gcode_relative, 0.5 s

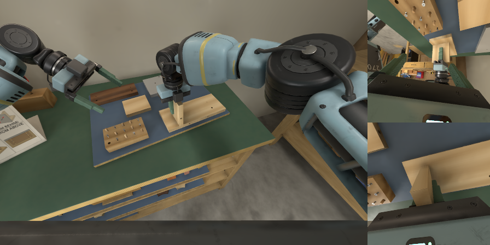R 589 34 69, 0 0 -100, 44 -90 0, 18. L 530 233 192, -8 -74 -66, 97 -20 11, 107. Base. Head 0 50. Camera 186 0 467, 64 0 -77, 0 -100 0

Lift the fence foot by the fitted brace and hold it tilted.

T1 G91 G1 X-0.2 Y-0.5 Z36.9 A0.0 B0.0 C0.0 S0.0
T2 G91 G1 X-20.3 Y-21.0 Z-38.1 A21.2 B-11.5 C-19.6 S54.4
